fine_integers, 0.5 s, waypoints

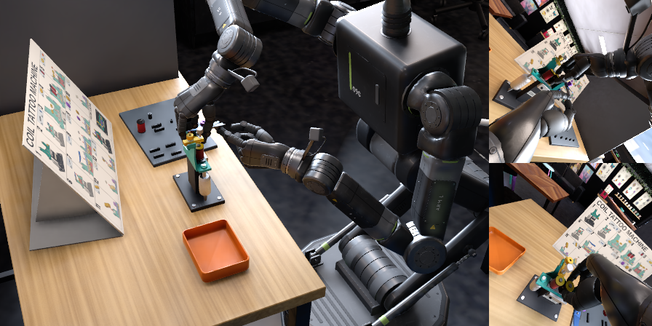R 541 0 992, 3 0 -100, 100 -4 3, 5, tips 15 33 124, 15 62 125, 7 44 67, -10 40 59, -21 40 53. L 416 -34 976, 0 -99 13, -100 0 -1, 0, tips 33 -78 95, 28 -110 121, 6 -40 64, -10 -38 59, -22 -38 54. Base. Camera 916 1040 1798, -34 -71 -62, -90 43 0
54098,25,99239,22531,21627,339,537,1509,3281,12435,1527,6248,12520,689,4389,6686,-978,4024,5928,-2111,4027,5348,41631,-3383,97577,11029,-11194,12816,0,3297,-7766,9453,2827,-10978,12146,560,-3995,6438,-972,-3777,5888,-2219,-3757,5443,0,0,0

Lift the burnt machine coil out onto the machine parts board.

54199,-554,106005,22534,21624,346,0,1581,4146,12200,1634,5469,12284,691,4390,6339,-979,4134,5711,-2124,4124,5115,41616,-3370,97592,11027,-11191,12816,0,3298,-7763,9510,2833,-10979,12144,563,-3997,6428,-974,-3707,5889,-2195,-3800,5410,1,-13,0
